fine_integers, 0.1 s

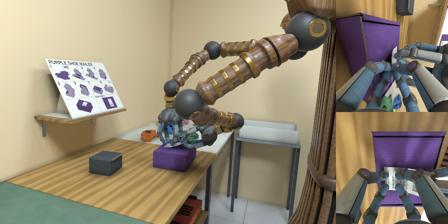R 650 -12 111, 0 -1 -100, -75 67 0, 30, tips 0 -25 179, 25 0 179, 0 25 179, -25 0 179. L 570 -15 117, 88 5 -47, 29 73 63, 4, tips 0 12 178, 12 0 178, 0 -11 178, -11 1 179. Base. Camera 179 1184 471, 37 -91 -16, -92 -38 3
64980,-1246,11090,12804,-28632,88,3002,0,-2488,17910,2482,-41,17877,15,2474,17899,-2458,-12,17863,57026,-1523,11736,7435,19636,5201,383,0,1199,17775,1159,21,17807,-26,-1143,17840,-1127,64,17878,0,0,0

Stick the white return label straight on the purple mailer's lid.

64854,-1063,10078,12822,-28672,66,3001,0,-2482,17927,2513,-41,17891,16,2441,17920,-2489,-11,17878,57107,-1493,11725,7441,19637,5212,0,0,762,17506,664,124,17501,-18,-640,17530,-113,-36,17257,-10,2,1
